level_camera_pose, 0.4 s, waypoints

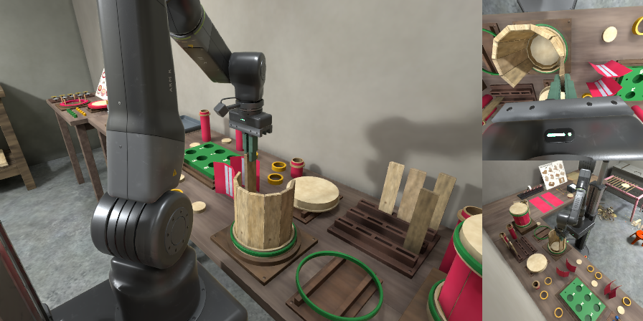R 18 321 679, 1 100 0, -69 1 72, 7. Base. Camera 1401, -1 44 90, 100 2 0
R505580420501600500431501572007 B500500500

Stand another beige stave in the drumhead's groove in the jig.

R500581421500600500435500576000
